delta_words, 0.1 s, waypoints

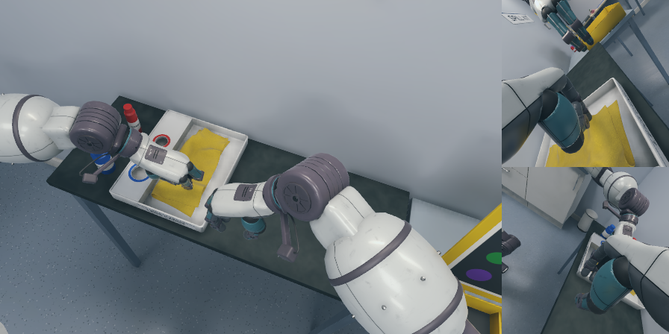R -3 645 270, 0 100 0, -93 0 38, 37, tips 21 29 153, 30 87 154, 6 87 154. L -125 722 417, 29 94 16, -93 24 29, 0, tips 30 -54 100, 26 -59 153, 8 -55 93. Base. Camera 777, 4 84 55, 100 -4 0

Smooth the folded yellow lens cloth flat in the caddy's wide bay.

R left 1 up 1 near 1 close 1t500500500i500500500m500500500 L left 4 down 22 near 6 tipaway 0t501499501i500500500m500500501 B500501500
